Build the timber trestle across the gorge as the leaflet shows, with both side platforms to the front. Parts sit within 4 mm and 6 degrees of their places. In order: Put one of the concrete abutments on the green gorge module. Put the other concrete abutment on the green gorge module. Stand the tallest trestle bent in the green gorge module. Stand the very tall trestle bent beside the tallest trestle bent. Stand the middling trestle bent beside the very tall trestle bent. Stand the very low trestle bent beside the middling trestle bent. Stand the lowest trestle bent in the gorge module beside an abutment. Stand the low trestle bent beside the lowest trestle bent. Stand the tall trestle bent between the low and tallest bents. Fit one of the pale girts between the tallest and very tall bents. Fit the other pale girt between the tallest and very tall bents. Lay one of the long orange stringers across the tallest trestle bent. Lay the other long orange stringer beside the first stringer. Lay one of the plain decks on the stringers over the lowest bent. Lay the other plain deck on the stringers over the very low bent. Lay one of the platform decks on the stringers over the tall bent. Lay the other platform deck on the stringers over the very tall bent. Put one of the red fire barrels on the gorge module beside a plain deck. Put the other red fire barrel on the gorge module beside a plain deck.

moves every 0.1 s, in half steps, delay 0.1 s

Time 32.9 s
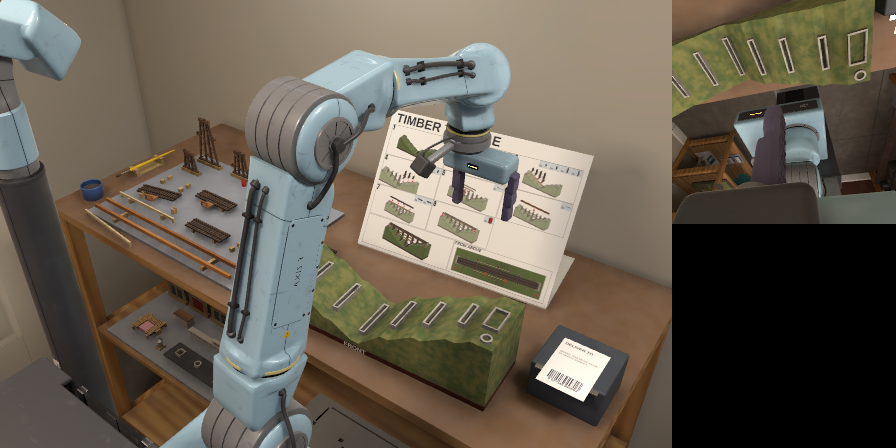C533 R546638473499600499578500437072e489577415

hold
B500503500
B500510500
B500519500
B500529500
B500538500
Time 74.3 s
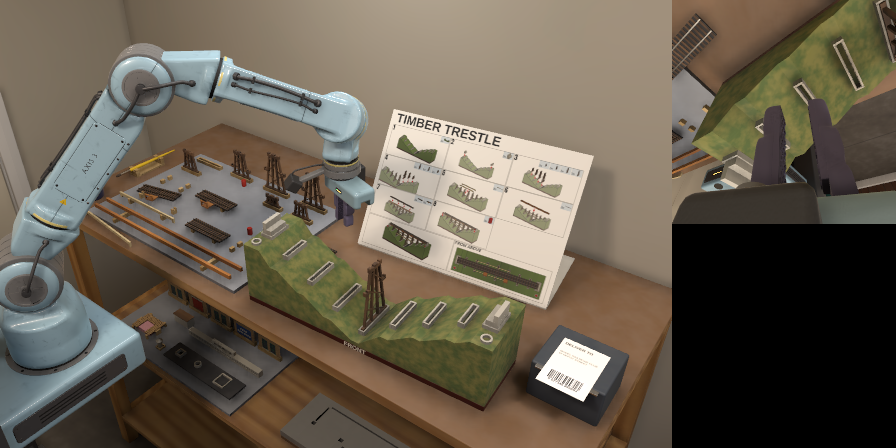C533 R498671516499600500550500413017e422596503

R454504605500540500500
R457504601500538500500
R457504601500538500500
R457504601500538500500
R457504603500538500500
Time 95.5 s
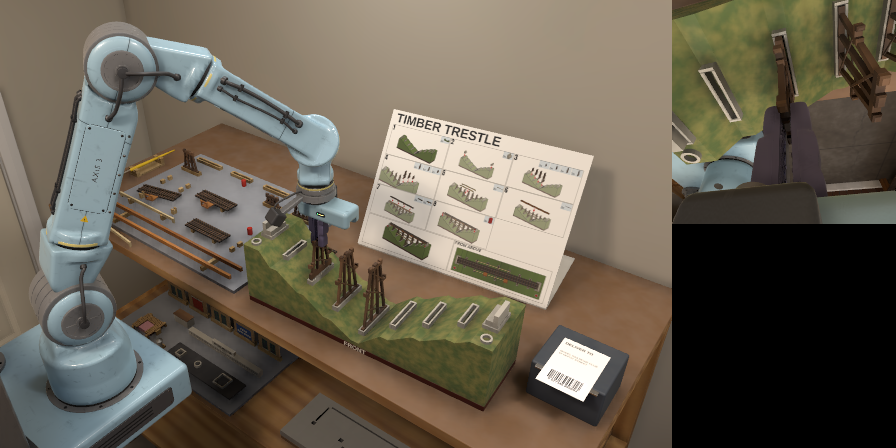C533 R488675500500600499582500442005e421581481

R498516500
R500512500
hold
hold
hold
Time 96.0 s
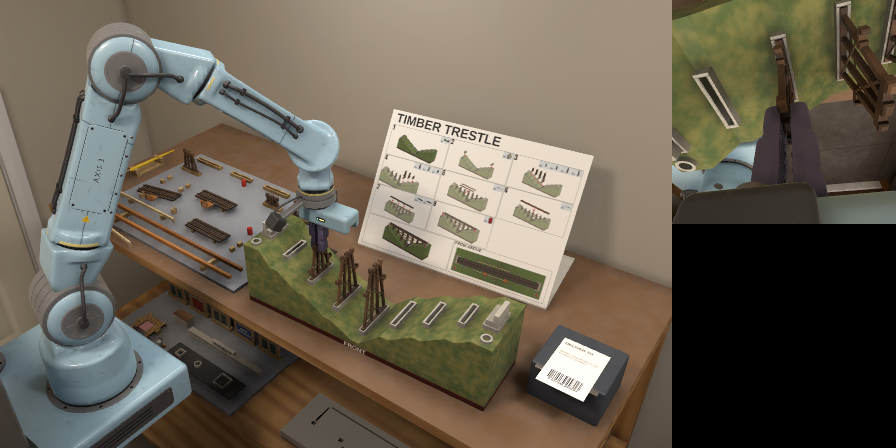C533 R488677500499600499582500442005e422581482

R500502502500500500512
hold
hold
R500500502
hold
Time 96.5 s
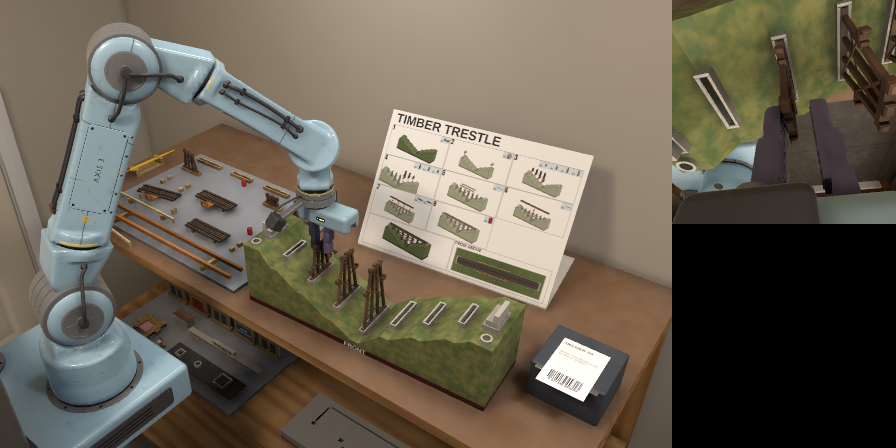C533 R488678500499600499582500442018e422581482

hold
R500500500
hold
hold
R498500502
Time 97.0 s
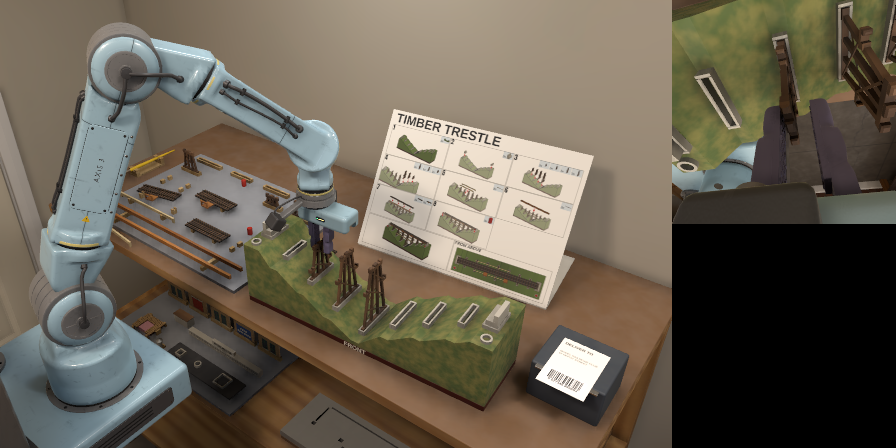C533 R488678501499600499582500442018e422581482

R495496503
R495476503
R498456502500502500500
R498454510500506500500
R495466524500514500500
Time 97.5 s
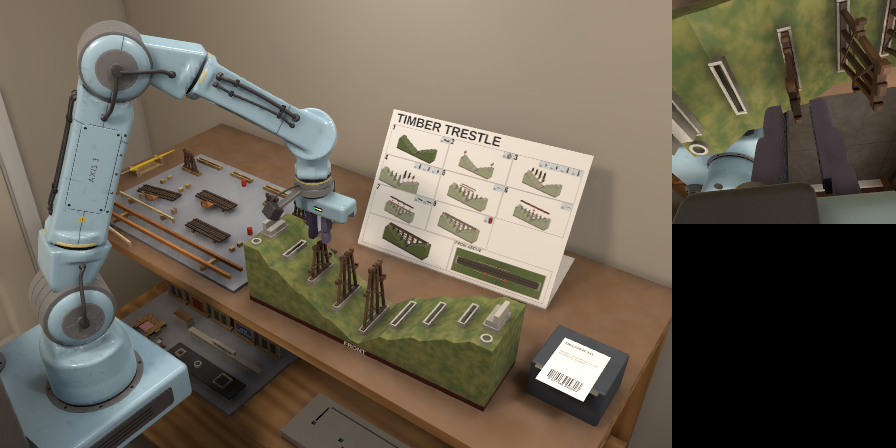C533 R487671501500600499581500441018e420580481

R492486551500530500500
R488504577500546500500
R486516597502554500500
R484522599502558500500
R484522597500558500500
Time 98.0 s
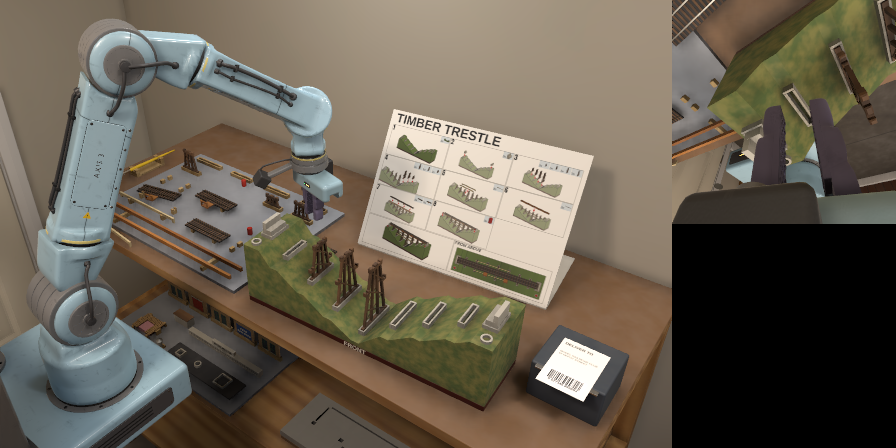C533 R484670520499600499554500416018e419581487

R484524599500558500500
R484526599502558500500
R484526599502560500500
R484528597500558500500
R484530597500558498500
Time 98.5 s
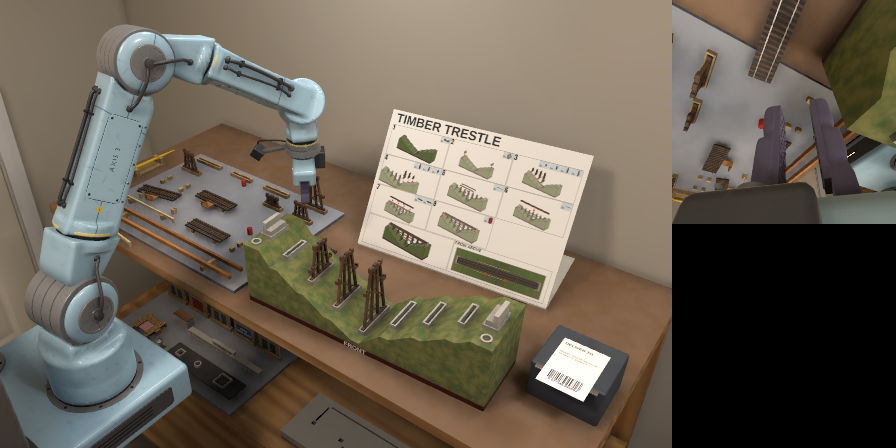C533 R479677547499600499501499400018e420588504

R485534595502558498500
R486538591502558500500
R488544581502554500500
R490544567502548500500
R493540544500536500500
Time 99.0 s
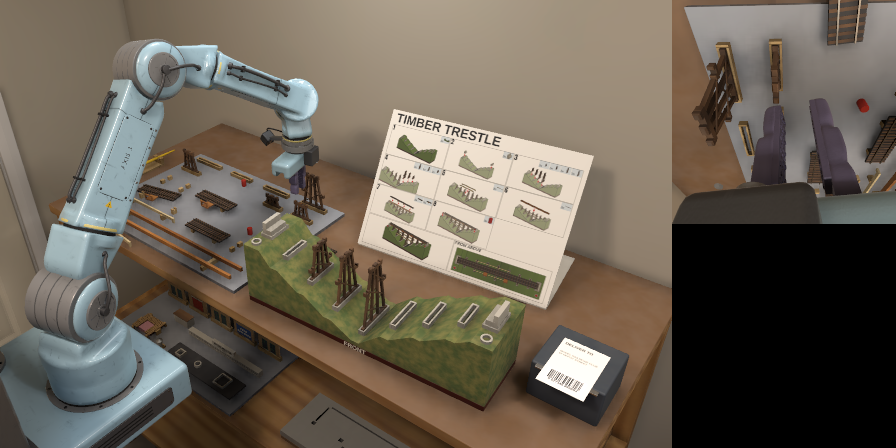C533 R476688571500600500450500413018e419600523

R498532522500524500500
R498516508
R500504502
R500500500500500500500
hold
R500502498
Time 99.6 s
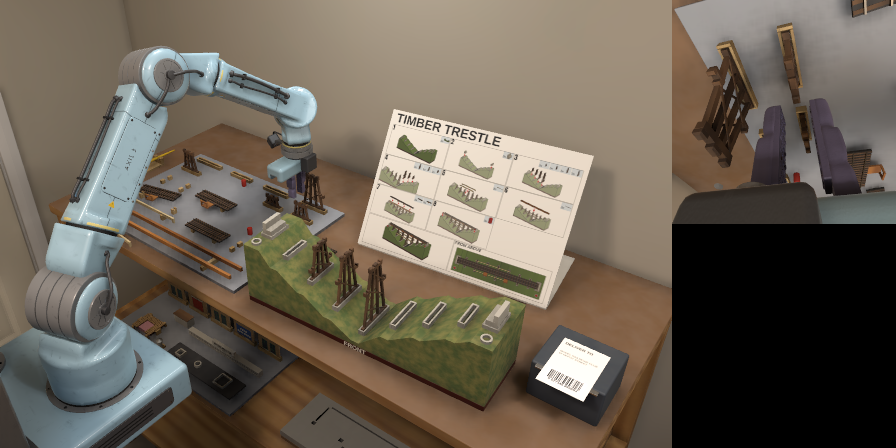C533 R475693576500600500437500422018e418605530

R504508493
R508516489
R506524491500502500500
R503526495e500510510
R501524496
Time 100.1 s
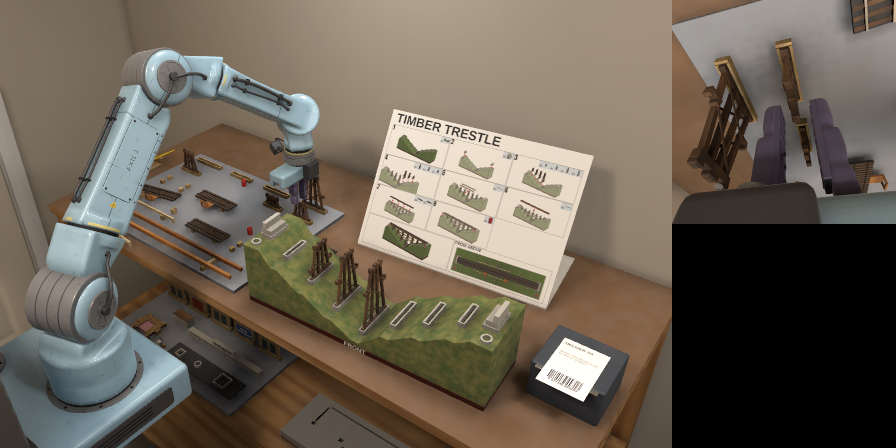C533 R476697574500600500437500422018e420606530

R498522498
R498514498
R498508498
hold
R498500500
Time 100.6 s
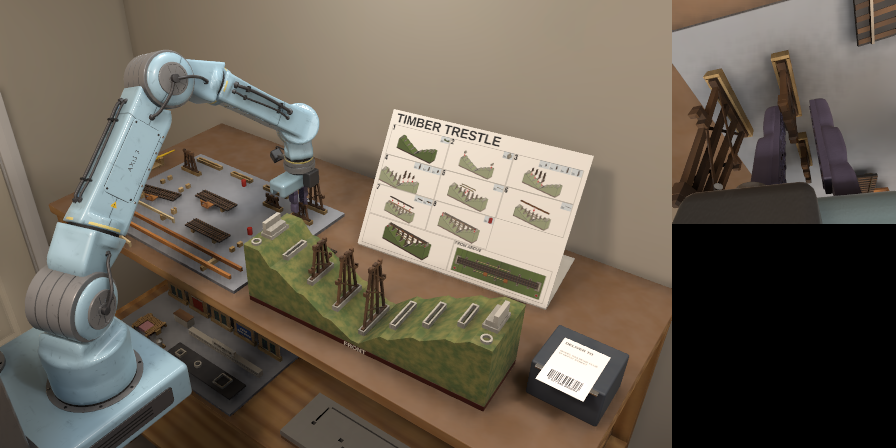C533 R476701573500600500437500423018e420608532

R500500500500500500482
R500500500
hold
hold
hold
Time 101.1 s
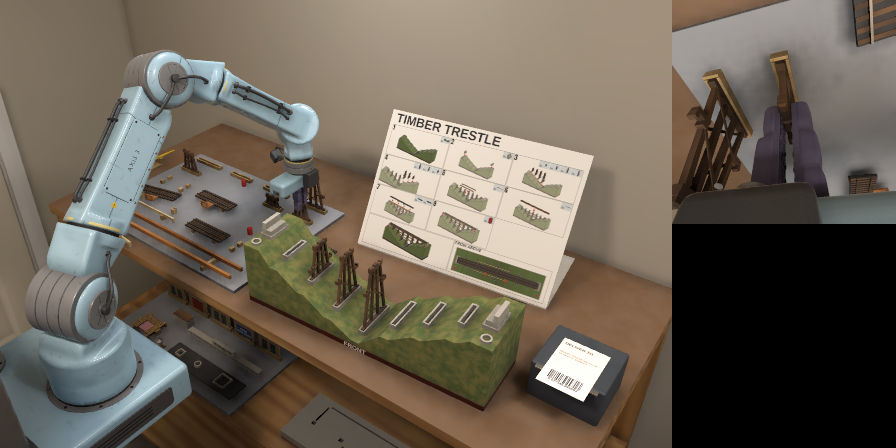C533 R476701573500600500437500423006e420608532

hold
hold
hold
R500480500
R500458498500496500500
